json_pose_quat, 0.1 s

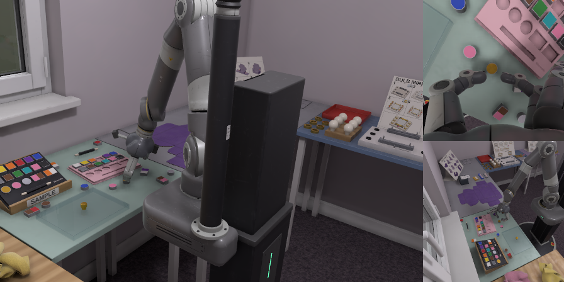R 468 -112 38, 31 9 -95, 50 -86 9, 27, tips 0 -26 158, 30 122 159, 0 24 160, -30 125 157. Base. Camera -504 877 756, 50 -78 -39, -83 -56 7
{"arm": {"position": [0.468, -0.112, 0.038], "rotation": [0.000, -0.950, -0.265, -0.165], "gripper": 0.027, "thumb": [0.000, -0.026, 0.158], "index": [0.030, 0.122, 0.159], "middle": [0.000, 0.024, 0.160], "ring": [-0.030, 0.125, 0.157]}, "base": [0.000, 0.000, 0.000]}

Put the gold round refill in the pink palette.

{"arm": {"position": [0.470, -0.111, 0.032], "rotation": [0.001, -0.950, -0.265, -0.165], "index": [0.030, 0.125, 0.156], "ring": [-0.030, 0.124, 0.157]}}
